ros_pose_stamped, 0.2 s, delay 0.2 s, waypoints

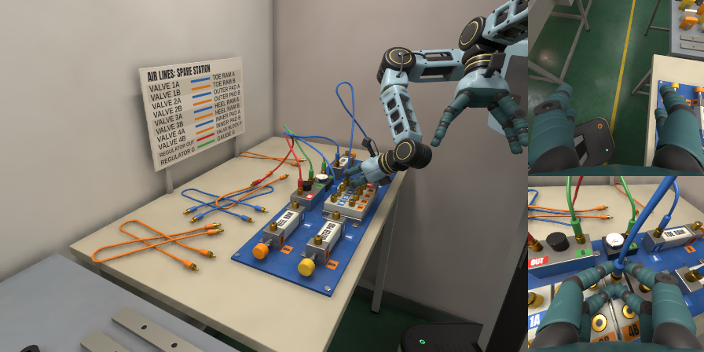R 475 -140 83, 50 -65 -58, -74 -66 9, 7, tips 19 -8 129, 19 16 131, -19 3 130, -19 -6 130. L 345 203 311, 22 60 -77, 94 -35 0, 112, tips 19 66 131, 19 -66 131, -19 -66 131, -19 66 131. Base. Camera 731 776 495, 1 -92 -40, -100 -1 -2
right_pose: {position: {x: 0.4750, y: -0.1400, z: 0.0833}, orientation: {x: 0.819, y: -0.344, z: 0.401, w: 0.226}}
right_gripper: {position: 0.0073}
right_thumb: {thumb_x: 0.0191, thumb_y: -0.0076, thumb_z: 0.1292}
right_index: {index_x: 0.0186, index_y: 0.0159, index_z: 0.1309}
right_middle: {middle_x: -0.0186, middle_y: 0.0030, middle_z: 0.1299}
right_ring: {ring_x: -0.0186, ring_y: -0.0060, ring_z: 0.1296}
left_pose: {position: {x: 0.3455, y: 0.2031, z: 0.3107}, orientation: {x: -0.771, y: -0.537, z: -0.281, w: 0.195}}
left_gripper: {position: 0.1117}
left_thumb: {thumb_x: 0.0186, thumb_y: 0.0661, thumb_z: 0.1311}
left_index: {index_x: 0.0186, index_y: -0.0661, index_z: 0.1310}
left_middle: {middle_x: -0.0186, middle_y: -0.0661, middle_z: 0.1310}
left_ring: {ring_x: -0.0186, ring_y: 0.0661, ring_z: 0.1310}
base: {forward: 0.0000, left: 0.0000, turn_left: 0.000}

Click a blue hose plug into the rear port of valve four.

right_pose: {position: {x: 0.4750, y: -0.1403, z: 0.0816}, orientation: {x: 0.822, y: -0.342, z: 0.398, w: 0.219}}
right_gripper: {position: 0.0000}
right_thumb: {thumb_x: 0.0187, thumb_y: -0.0001, thumb_z: 0.1252}
right_index: {index_x: 0.0186, index_y: 0.0020, index_z: 0.1239}
right_middle: {middle_x: -0.0186, middle_y: -0.0095, middle_z: 0.1219}
right_ring: {ring_x: -0.0186, ring_y: 0.0055, ring_z: 0.1221}
left_pose: {position: {x: 0.3468, y: 0.2029, z: 0.3109}, orientation: {x: -0.771, y: -0.537, z: -0.281, w: 0.196}}
base: {forward: 0.0004, left: -0.0002, turn_left: 0.000}
